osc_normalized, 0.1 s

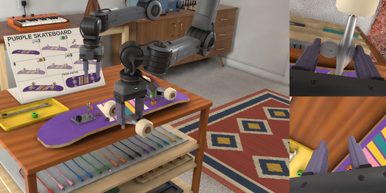R 245 -197 875, 0 0 -100, -73 69 0, 40. L 379 235 891, 0 0 -100, 100 2 0, 64. Base. Camera 1012 1023 1411, -60 -69 -40, -76 64 4

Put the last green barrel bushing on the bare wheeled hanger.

[0.155, -0.004, -0.002, 0.000, 0.000, 0.000, 0.15, 0.000, 0.000, 0.000, 0.000, 0.000, 0.000, -0.15, 0.000, 0.000, 0.000]
